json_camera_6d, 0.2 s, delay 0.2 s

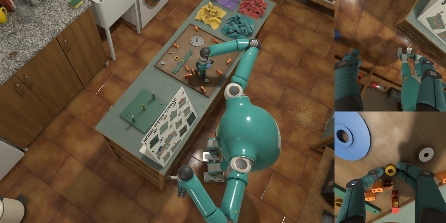R 240 -284 1788, -3 42 91, 25 88 -40, 28, tips 0 -23 145, 12 22 146, -12 22 146. L 79 380 1315, -2 42 91, 6 -90 42, 126, tips 0 75 145, 12 -74 147, -12 -74 147. Base. Camera 1520, 2 -42 -91
{"right": {"position": [0.240, -0.284, 1.788], "rotation": [0.966, -0.219, 0.134, 0.255, 0.880, -0.401], "gripper": 0.028, "thumb": [0.000, -0.023, 0.145], "index": [0.012, 0.022, 0.146], "middle": [-0.012, 0.022, 0.146]}, "left": {"position": [0.079, 0.380, 1.315], "rotation": [-0.998, -0.059, 0.007, 0.056, -0.904, 0.423], "gripper": 0.126, "thumb": [0.000, 0.075, 0.145], "index": [0.012, -0.074, 0.147], "middle": [-0.012, -0.074, 0.147]}, "base": [0.000, 0.000, 0.000]}

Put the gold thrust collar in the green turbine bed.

{"right": {"position": [0.241, -0.284, 1.788], "rotation": [0.967, -0.219, 0.134, 0.255, 0.881, -0.400], "gripper": 0.016, "thumb": [0.000, -0.016, 0.146], "index": [0.012, 0.015, 0.147], "middle": [-0.012, 0.015, 0.147]}, "left": {"position": [0.079, 0.380, 1.315], "rotation": [-0.998, -0.059, 0.007, 0.057, -0.904, 0.423], "gripper": 0.126, "thumb": [0.000, 0.075, 0.145], "index": [0.012, -0.074, 0.147], "middle": [-0.012, -0.074, 0.147]}, "base": [0.000, 0.000, 0.000]}
